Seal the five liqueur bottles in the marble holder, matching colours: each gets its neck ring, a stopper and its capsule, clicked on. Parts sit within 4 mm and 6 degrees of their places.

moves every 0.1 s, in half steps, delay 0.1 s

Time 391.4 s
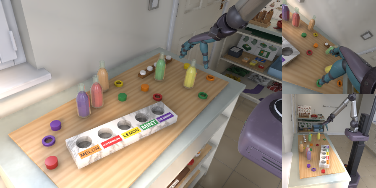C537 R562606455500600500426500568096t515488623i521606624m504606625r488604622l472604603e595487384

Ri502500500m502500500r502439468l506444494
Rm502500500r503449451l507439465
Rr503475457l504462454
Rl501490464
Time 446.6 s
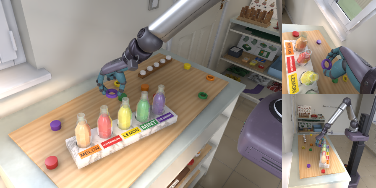C537 R488616412499600500402499521036t515520624i524572625m506571625r490543556l478542551e572496387

R631460541500512500500
R633466540500512500500
R632474538500514500500
R623488534499512498500
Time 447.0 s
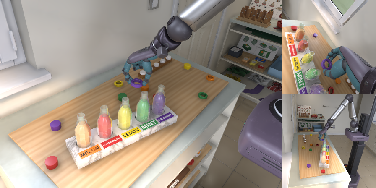C537 R510609419499600500404499528036t515520624i524572625m506571625r490543556l478542551e590489388

R605508528499510498500
R578524520499506498500e548500537
R545534511
R524532505e500510532
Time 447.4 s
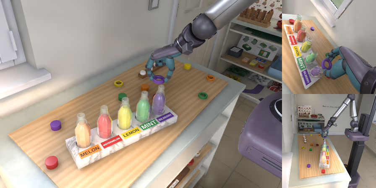C537 R527610424500600500406500534036t515520624i524572625m506571625r490543556l478542551e600487392

Re489506513
R503508498502500499500e493502504
Re498500501
hold
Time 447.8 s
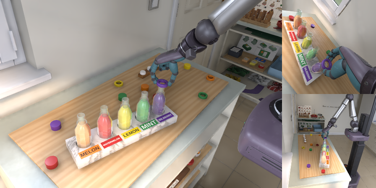C537 R528613424500600500406500534036t515520624i524572625m506571625r490543556l478542551e598488394

hold
hold
R502500499
R500502500
R498506501
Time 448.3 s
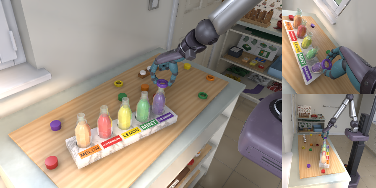C537 R528613424500600500406500534036t515520624i524572625m506571625r490543556l478542551e598488394

R498510501
R502512499
R502514499
R503512498
